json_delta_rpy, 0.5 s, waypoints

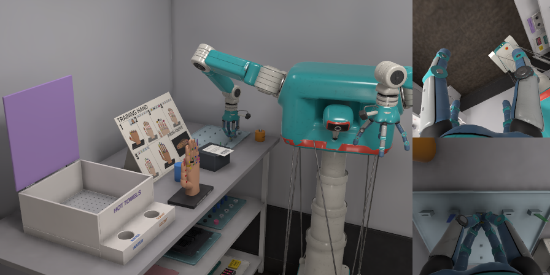R -252 -499 40, 1 0 -100, 57 -82 1, 2, tips 0 -7 123, 8 0 123, 0 8 123, -7 0 123. L 488 148 348, 0 0 -100, 0 -100 0, 126, tips 0 73 123, 73 0 123, 0 -73 123, -73 0 123. Base. Camera 2011 64 921, -89 -27 -36, -29 96 0

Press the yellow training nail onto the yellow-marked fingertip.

{"right": {"position": {"x": 1.0, "y": -1.1, "z": 46.2}, "grip": 0.00, "thumb": {"thumb_x": 0.0, "thumb_y": 5.2, "thumb_z": -2.8}, "index": {"index_x": -7.2, "index_y": 0.0, "index_z": -3.9}, "middle": {"middle_x": 0.0, "middle_y": -7.2, "middle_z": -3.9}, "ring": {"ring_x": 7.2, "ring_y": 0.0, "ring_z": -3.8}}, "left": {"position": {"x": 0.1, "y": 0.1, "z": 0.3}}}
